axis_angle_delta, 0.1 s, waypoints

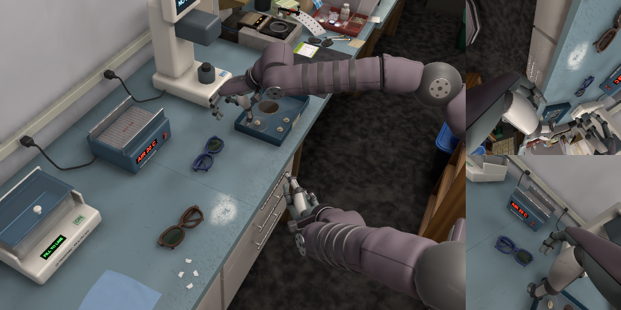R 836 -162 1030, 2 0 -100, 99 11 2, 69, tips 15 0 140, 24 84 141, 7 84 141, -9 32 70, -22 31 62. L 602 -25 1024, 76 -65 5, -4 3 100, 19, tips 15 -17 140, 15 -66 141, 6 -35 79, -9 -32 70, -23 -32 62. Camera 380 660 1891, 33 -59 -73, -87 -49 0

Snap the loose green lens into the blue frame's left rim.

done
